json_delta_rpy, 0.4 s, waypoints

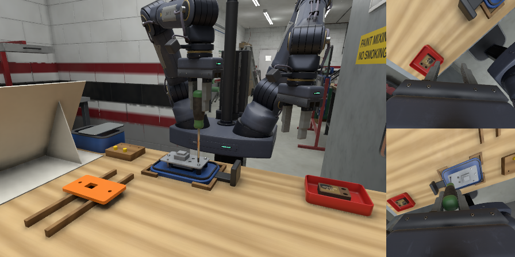R 455 57 1096, -2 0 -100, -27 -96 0, 29. L 367 291 1033, 0 0 -100, -77 -64 0, 52. Base. Camera 982 274 1198, -88 -39 -28, -41 91 1

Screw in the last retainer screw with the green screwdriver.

{"right": {"position": {"x": -0.5, "y": 0.0, "z": -1.2}, "rotation": {"roll": 0.1, "pitch": 0.1, "yaw": 53.3}, "grip": 0.00}, "left": {"position": {"x": -0.1, "y": -0.1, "z": -0.3}}, "base": {"forward": -0.1, "left": 0.0, "turn_left": 0.0}}
